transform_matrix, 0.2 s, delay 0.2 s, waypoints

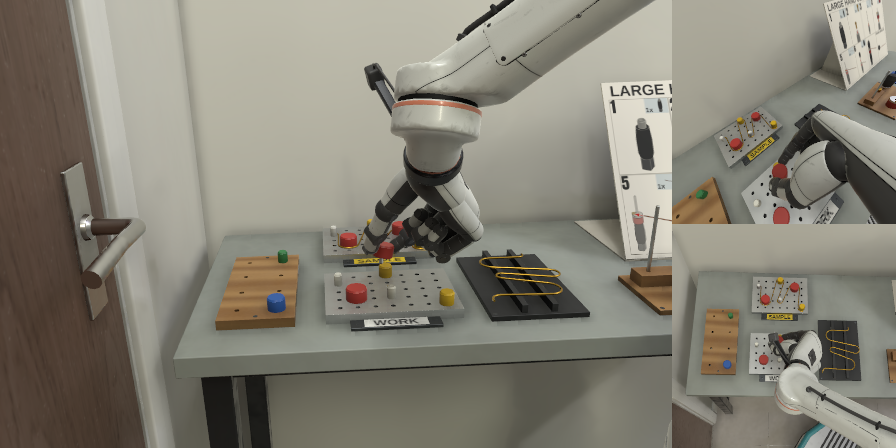R 554 -168 898, 63 -7 -77, -39 -89 -24, 14, tips 22 40 177, 22 86 178, 9 64 92, -14 60 82, -31 59 74. Camera 222 514 1196, 49 -80 -33, -86 -51 -3
matrix: 0.672 -0.389 0.630 0.554 -0.452 -0.890 -0.067 -0.168 0.587 -0.239 -0.774 0.898; gripper: 0.014; thumb: 0.022 0.040 0.177; index: 0.022 0.086 0.178; middle: 0.009 0.064 0.092; ring: -0.014 0.060 0.082; little: -0.031 0.059 0.074

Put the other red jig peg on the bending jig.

matrix: 0.628 -0.452 0.633 0.508 -0.534 -0.843 -0.072 -0.201 0.566 -0.293 -0.771 0.882; gripper: 0.000; thumb: 0.022 0.049 0.175; index: 0.023 0.078 0.176; middle: 0.009 0.064 0.091; ring: -0.015 0.061 0.080
